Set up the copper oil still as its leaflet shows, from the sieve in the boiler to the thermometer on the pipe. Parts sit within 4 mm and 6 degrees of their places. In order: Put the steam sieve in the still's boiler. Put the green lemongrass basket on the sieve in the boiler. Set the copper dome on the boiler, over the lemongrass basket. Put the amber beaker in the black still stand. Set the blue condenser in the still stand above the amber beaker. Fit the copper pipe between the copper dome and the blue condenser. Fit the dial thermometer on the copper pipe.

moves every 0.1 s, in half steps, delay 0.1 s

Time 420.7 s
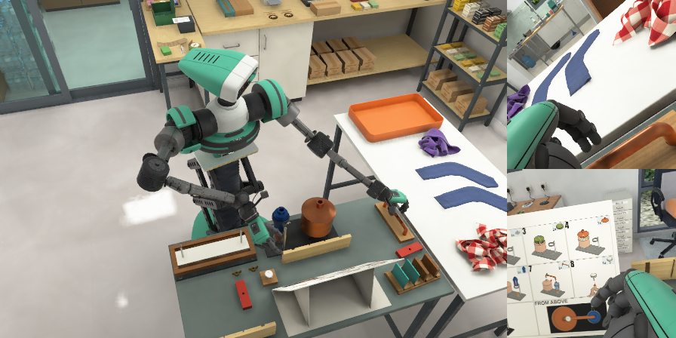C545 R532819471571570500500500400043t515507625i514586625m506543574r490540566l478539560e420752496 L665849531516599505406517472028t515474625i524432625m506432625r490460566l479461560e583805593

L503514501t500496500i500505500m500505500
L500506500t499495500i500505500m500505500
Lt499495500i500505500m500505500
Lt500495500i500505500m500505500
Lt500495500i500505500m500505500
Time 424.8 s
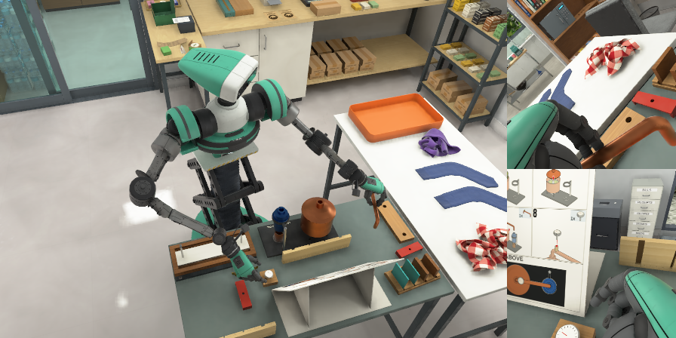C545 R515847457561577516525500403042t515508625i515586625m506543574r490540566l479539559e405781502 L627819521517598497403518516011t515467624i524441626m506441625r490458556l478458551e583811605

L389460475501562502500
L388462477501562502500
L388464479501562502500
L387466482501562502500
L386464484500562500500e503498501
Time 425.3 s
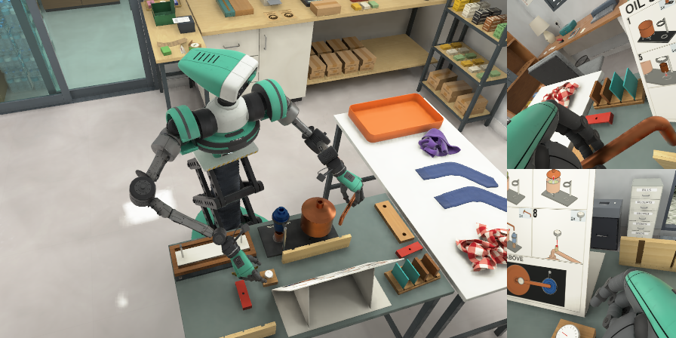C545 R515847457561577516525500403042t515508625i515586625m506543574r490540566l479539559e405781502 L603811515514599490421517558011t515467624i524441626m506441625r490458556l478458551e583812608

L387464488498562501500t501487496i498508497m500506498r500499500
L388462492499562503500
L387464496501560504500
L389464502501550502500
L394466505501536502500
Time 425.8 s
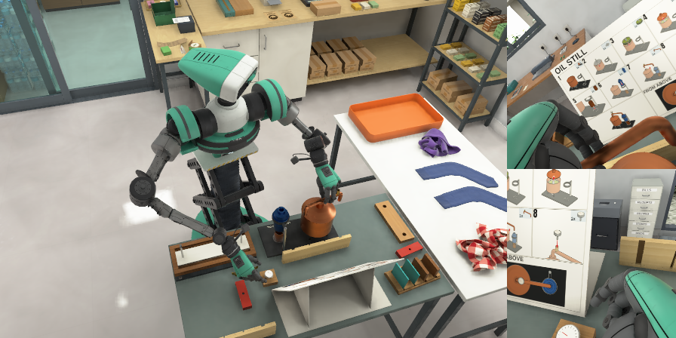C545 R515847457561577516525500403042t515508625i515586625m506543574r490540566l479539559e405781502 L575802512507599484460517590011t514467624i523441625m506441626r490457556l478458551e583812606

L410470508499520503500
L432476509
L461496508
L480512504
hold
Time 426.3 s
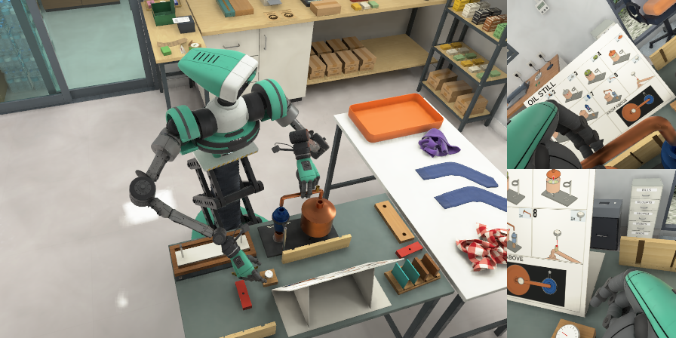C545 R515847457561577516525500403042t515508625i515586625m506543574r490540566l479539559e405781502 L555796514504598483476518595011t514467624i523441625m506441626r490457556l478458551e580812599

hold
L500500500
hold
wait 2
L504502501497502499500
L506506500495502497500
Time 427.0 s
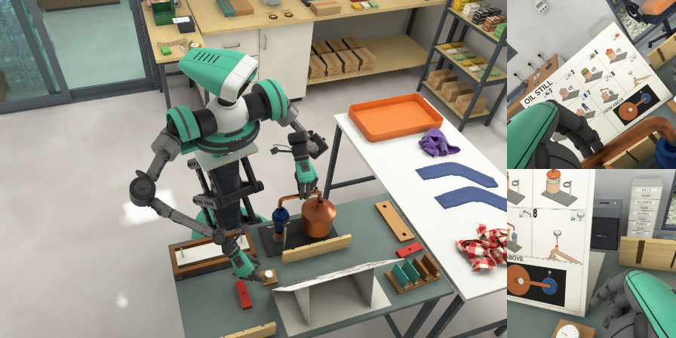C545 R515847457561577516525500403042t515508625i515586625m506543574r490540566l479539559e405781502 L555799514504598483476517595011t514467624i523441625m506441626r490457556l478458551e580813600

L507510502492502496500
L507510502491502497500
L504514501
L502516499
L499518498
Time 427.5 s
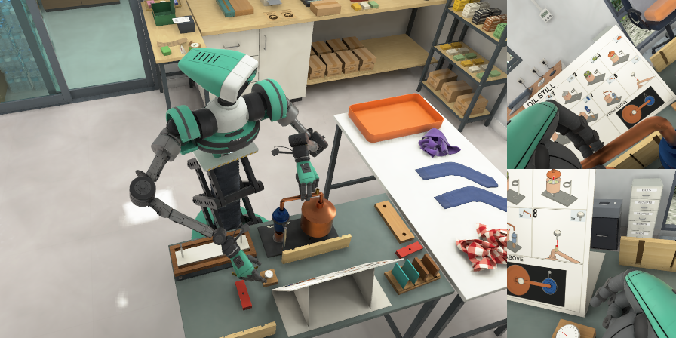C545 R515847457561577516525500403042t515508625i515586625m506543574r490540566l479539559e405781502 L556801514506597478478523595011t514467624i523441625m506441626r490457556l478458551e580814606

L500518500
L500516500
L498514501
hold
hold
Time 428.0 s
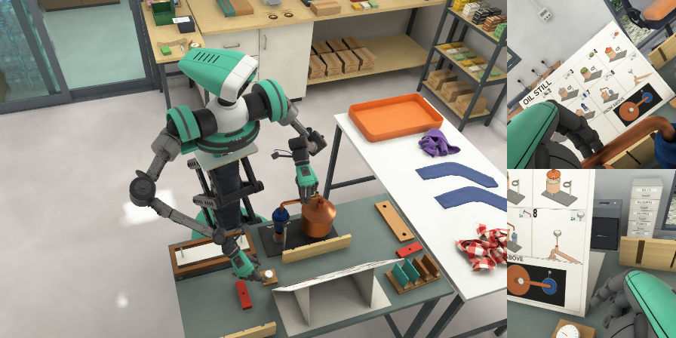C545 R515847457561577516525500403042t515508625i515586625m506543574r490540566l479539559e405781502 L556806513506597477478523595011t514467624i523441625m506441626r490457556l478458551e579816608

L500502500
hold
hold
R511514503t500504500i500495500 L500500500t500494499i500504499m500503499
R523528505 L500498500t500501500i500501500m500501500
R526534509i500495500 L500496500i500499500m500499500
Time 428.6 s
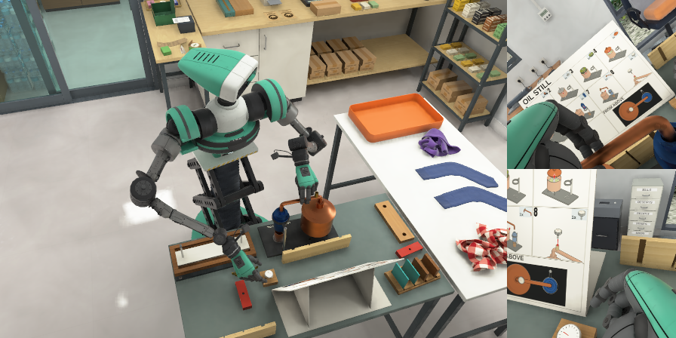C545 R516849457561577516525500403039t515509625i515583625m506543574r490540566l479539559e405782502 L556805514506597478478523595012t514468625i523441626m506441626r490457556l478458551e579816608

R523526507t500503500i500495500 L501494502t500501500i500498500m500498500
R518522505t500503500i500495500 L499484504t500501500i500497500m500497500
R516520505t500503500i500495500 L500474506t500502500i500497500m500497500
R511512503t500503500i500495500 L509466508499498504500t500508500i500492500m500491500r500502503l500501503
Rt500504500i500495500 L521464508501492510500t501510500i500489500m500489500r500503504
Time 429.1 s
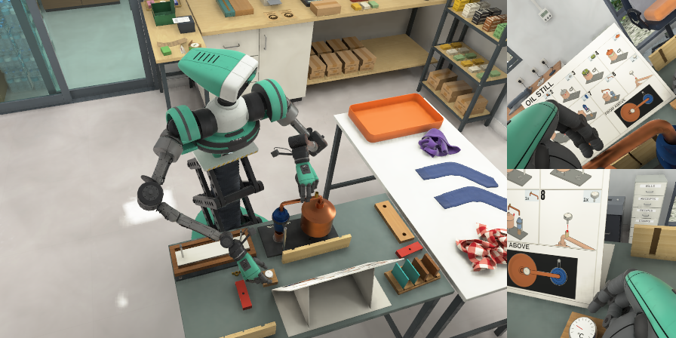C545 R521855459561577516525500403030t515514625i515576626m506543574r490540566l479539559e411787502 L556802514506597477478523595019t514471625i523437626m506437626r490457556l478458551e580815607

Rt501504500i500495500 L544458513500484519500r500502507l501502506
Rt501505500i500495500 L567454518498478526500l500501503
Rt500505500i500495500 L588460526496474533500r500500504l500500503
Rt500505500i500494500 L601470533495472535500r500500502l500500502
Rt500505500i500494500 L608484537491468537500r500500502
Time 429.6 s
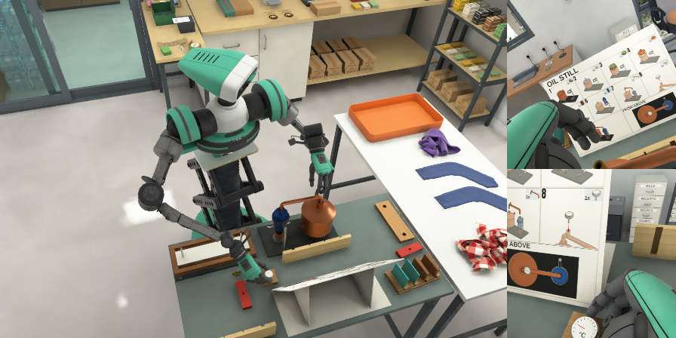C545 R521856459561577516525500403020t515520625i515568626m506543574r490540566l479539559e411788502 L570792519489596475458518589038t515480625i523427626m506427626r490460564l478460557e581813607

Rt500501500i500498500 L608496541488468535500r500500502
Rt500506499i500495499l500500499 L598508542487468531500l501500501
Rt500510498i501491497m500500497r500500497l500500497 L584514538488472527500
Rt501513497i502488496 L564514530490478520500
Rt501512497m500500497r500500497 L545512523492484515500l500501501
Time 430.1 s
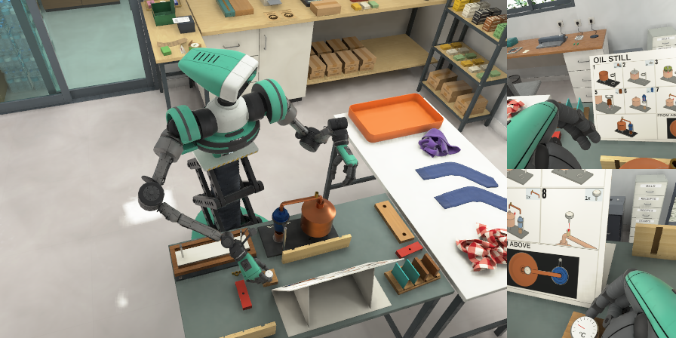C545 R521856459561577516525500403017t515522625i515566625m506543572r490540563l479539557e411788502 L595793529470586459432511572038t515480625i523427626m506427626r490460566l479460559e577819619

R500500500t501513497i502487497m500500497r500500497l501501498 L523506514
Ri501487497m500500497l501501498
Rm500500497r500500497l501501498
Rm500500497r500501497l500500498
hold
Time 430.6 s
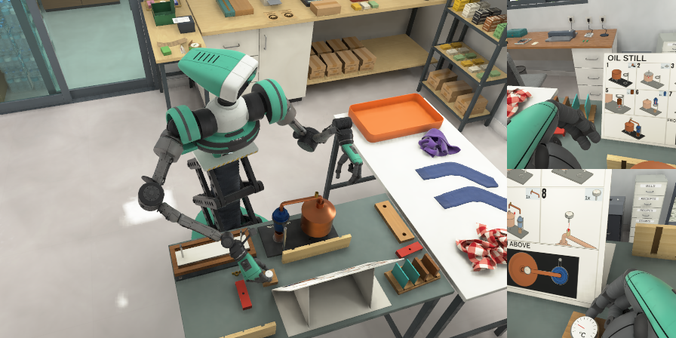C545 R522856459561577516525500403017t515522624i515566626m506543567r490541559l479540554e411788502 L598794530469585457429510570038t515480625i523427626m506427626r490460566l479461560e576820620

Rm500500497r500501497l500500498
hold
hold
Rm500501498r500501499l500501499 L499500498
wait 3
R500482500
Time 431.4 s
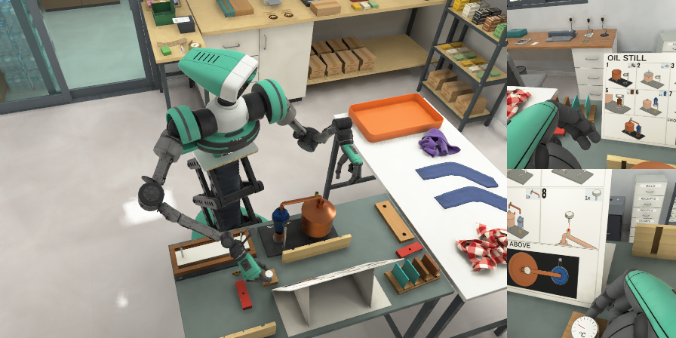C545 R522856459561577516525500403018t515522624i515566626m506544563r490542556l478542551e411788502 L598794530469585457429510570038t515480625i523427626m506427626r490460566l479461560e576820620

R500466500
R504448505
R510440511
R525426526e499466490
R538420540
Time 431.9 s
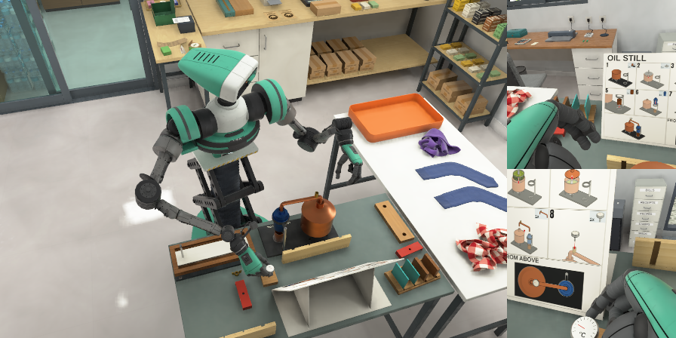C545 R524843461562577516524500403018t515522624i515566626m506544563r490542556l478542551e410782500 L598794530469585457429510570038t515480625i523427626m506427626r490460566l479461560e576820620

R546418552
R552418557
R555420560
R558424563
R559428565
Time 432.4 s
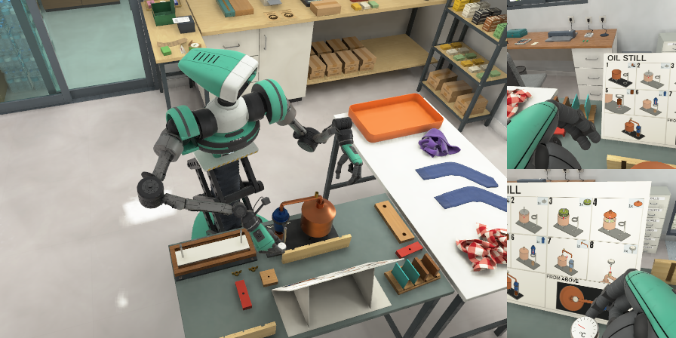C545 R536823475561577516524500403018t515522624i515566626m506544563r490542556l478542551e416778497 L598794530469585457429510570038t515480625i523427626m506427626r490460566l479461560e576820620

R561430566
R562432568e561476487
R562434568e568472489
R562436570
R562436570
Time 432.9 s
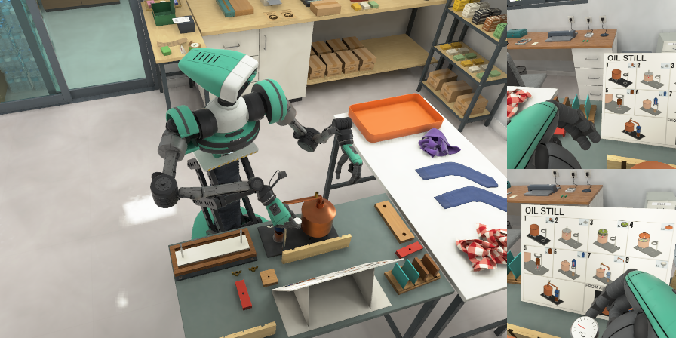C545 R551807492561577516525500403018t515522624i515566626m506544563r490542556l478542551e431772495 L598794530469585457429510570038t515480625i523427626m506427626r490460566l479461560e576820620

R561434571
R558434570500502500500
R553434567
R547436563
R537444551
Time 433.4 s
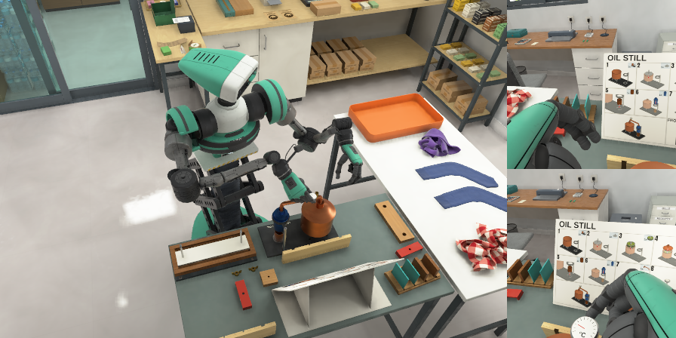C545 R564792508561577515524500403018t515522624i515566626m506544563r490542556l478542551e447767496 L598794530469585457429510570038t515480625i523427626m506427626r490460566l479461560e576820620

R529458539
R516484522
R507504510
R501512502
hold
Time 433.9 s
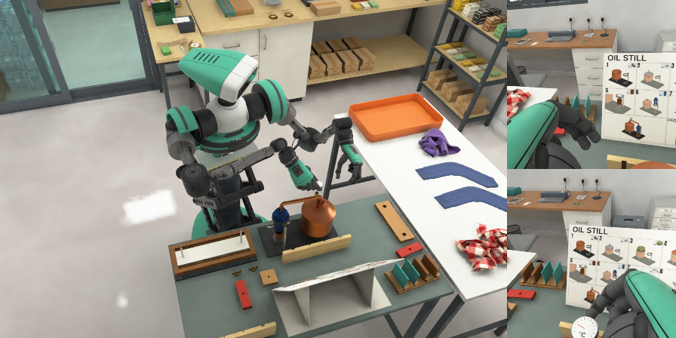C545 R569787515561577515524501403018t515522624i515566626m506544563r490542556l478542551e456762498 L598794530469585457429510570038t515480625i523427626m506427626r490460566l479461560e576820620

hold
hold
R498504501
R499508503
R499510503
R501510502
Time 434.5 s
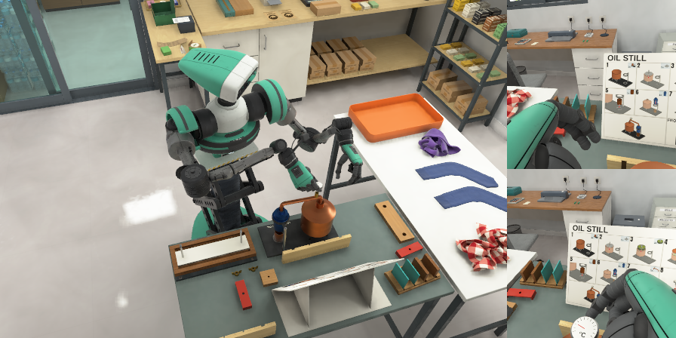C545 R569788515561577516524501403018t515522624i515566626m506544563r490542556l478542551e456763498 L598794530469585457429510570038t515480625i523427626m506427626r490460566l479461560e576820620

R500514500
R498518501
R498524501t500513498m500501500r500501499
R498526501499500498500
R498522501
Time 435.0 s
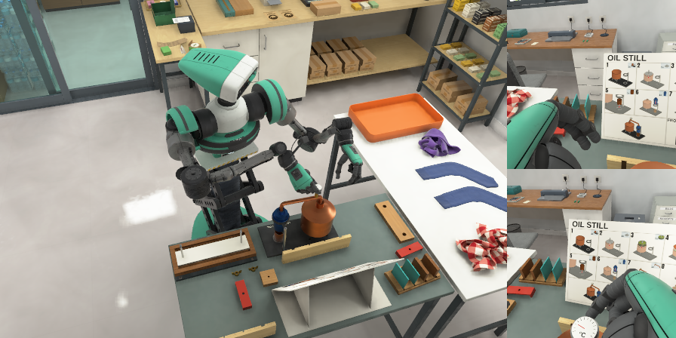C545 R569793515562577516524501403018t515522624i515566626m506545563r490543556l478542551e456766498 L598794530469585457429510570038t515480625i523427626m506427626r490460566l479461560e576820620

R498516501
hold
hold
hold
hold
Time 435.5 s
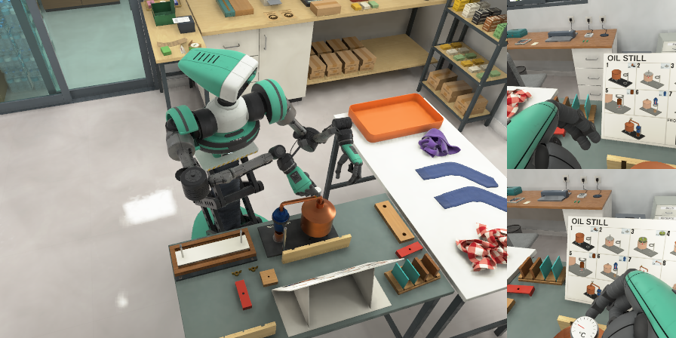C545 R569795515562577515524500403018t515522625i515566626m506545563r490543556l478542551e455767498 L598794530469585457429510570038t515480625i523427626m506427626r490460566l479461560e576820620

R500500500t500506499i501493499
R498498501t499500500i500499500
Rt500499500i500501500
R496496501t500498500i500501500
R491488499t500498500i500502500
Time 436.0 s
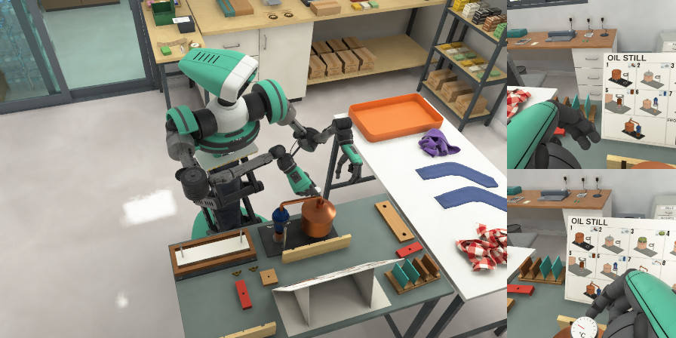C545 R568795515562577515524500403020t515521625i515567626m506545563r490543556l478542551e455767498 L598794530469585457429510570038t515480625i523427626m506427626r490460566l479461560e576820620

R484478497499500498500t500498500i500503500
R479470494502508493500t500493500i500510500m500499504r500499504l500499501
R478464490503518489500t500490500i500513500m500498507l501498505
R481450485503530482500t500493499m500498507r500498507l500499504
R483438480501540477500i500505499m500500506l500499503
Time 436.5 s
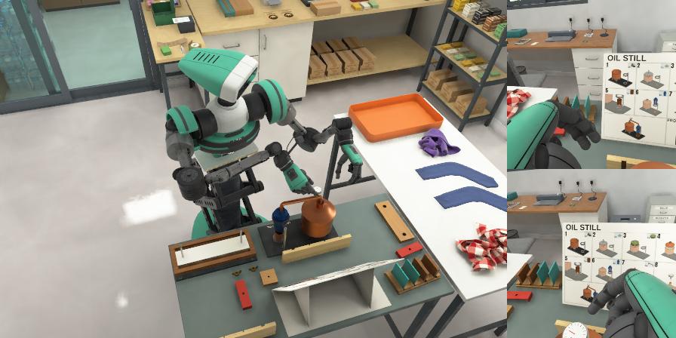C545 R565790514566574513519500402031t515514625i515577626m506544566r490542559l478540553e452765497 L598794530469585457429510570038t515480625i523427626m506427626r490460566l479461560e576820620

R488432481500542475500m500500505r500500503l500500502
R491436484499540477500r500500502
R494448487498532482500r500500502l501500502
R495462491498522486500e514474506
R497480497499512492500r500500502l500500502e508478504
